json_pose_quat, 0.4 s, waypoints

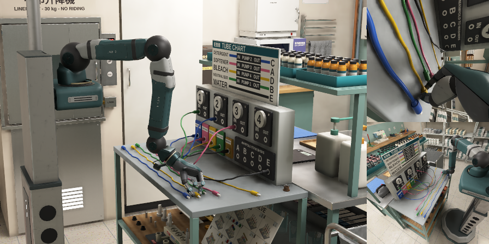R 409 -345 14, -3 -61 -79, 100 -7 1, 1, tips 15 36 124, 15 61 126, 6 44 72. Camera -388 -2023 707, 40 89 -22, 91 -41 0
{"arm": {"position": [0.409, -0.345, 0.014], "rotation": [0.225, 0.691, 0.646, -0.234], "gripper": 0.001, "thumb": [0.015, 0.036, 0.124], "index": [0.015, 0.061, 0.126], "middle": [0.006, 0.044, 0.072]}}

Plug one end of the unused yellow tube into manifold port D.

{"arm": {"position": [0.406, -0.345, 0.013], "rotation": [0.219, 0.691, 0.648, -0.236], "gripper": 0.000, "thumb": [0.018, 0.062, 0.113], "index": [0.021, 0.030, 0.112], "middle": [0.006, 0.044, 0.067]}}
